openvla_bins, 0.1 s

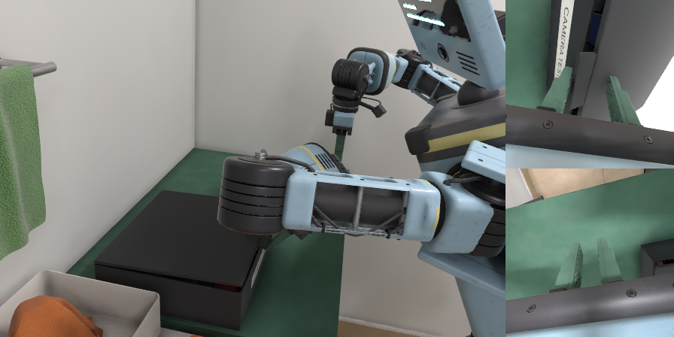R 223 -36 1157, -6 92 39, -22 37 -90, 20. L 17 148 958, -66 63 42, -72 -68 -11, 43. Base. Camera 629, 6 -91 -40

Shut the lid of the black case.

128 128 128 128 128 128 47 128 130 129 128 128 128 100 128 128 128
